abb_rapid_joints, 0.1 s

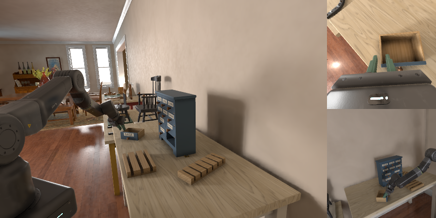R joints -112 82 34 -20 33 34, -164 828 852, -2 56 -83, 100 4 0, 24. Torso joints 536. Base. Camera 586 -192 1252, -37 90 -21, 93 37 -4
MoveAbsJ [-112.0,82.5,33.7,-20.5,32.8,33.9], vmax, fine, tool0;
g_MoveTo 23.5;
Set_torso [535.6];
Set_base [0.0,0.0,0.0];

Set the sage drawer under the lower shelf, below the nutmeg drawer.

MoveAbsJ [-111.9,85.6,29.9,-20.6,33.3,34.0], vmax, fine, tool0;
Set_base [0.0,0.1,0.0];
